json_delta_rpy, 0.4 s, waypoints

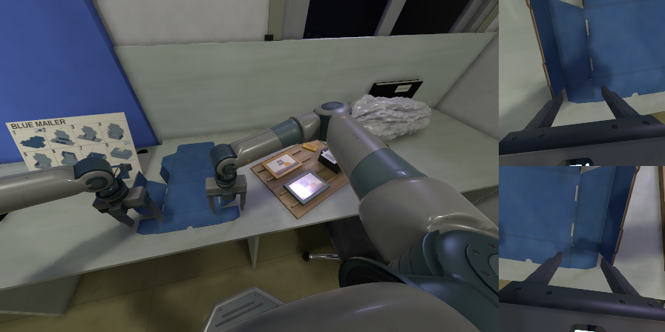R 468 -64 35, 1 5 -100, -18 -98 -5, 96. L 523 232 36, -1 -5 -100, -18 -98 5, 96. Base. Head -20 46. Camera 131 -27 613, 65 -24 -72, -34 -94 0

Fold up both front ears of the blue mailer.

{"right": {"position": {"x": 0.9, "y": -0.5, "z": -1.0}}, "left": {"position": {"x": 1.3, "y": 0.5, "z": -0.3}}}
